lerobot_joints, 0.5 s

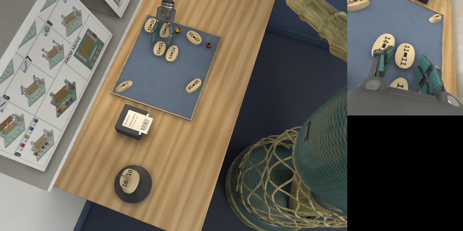R joints 60 51 107 64 123 73 -93, 840 -382 49, -2 71 -71, 100 3 0, 64. Torso joints 712. Base. Camera 527 401 1369, 10 -31 -95, -95 -30 0
{"j1.pos": 60.4, "j2.pos": 51.2, "j3.pos": 107.2, "j4.pos": 64.2, "j5.pos": 123.0, "j6.pos": 73.3, "j7.pos": -93.0, "grip.pos": 57, "t1.pos": 711.8, "forward.pos": 0.0, "left.pos": 0.0, "turn_left.pos": 0.0}

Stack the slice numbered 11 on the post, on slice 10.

{"j1.pos": 60.0, "j2.pos": 50.5, "j3.pos": 106.6, "j4.pos": 65.3, "j5.pos": 122.5, "j6.pos": 71.5, "j7.pos": -92.1, "grip.pos": 57, "t1.pos": 711.8, "forward.pos": 0.2, "left.pos": 0.0, "turn_left.pos": 0.0}
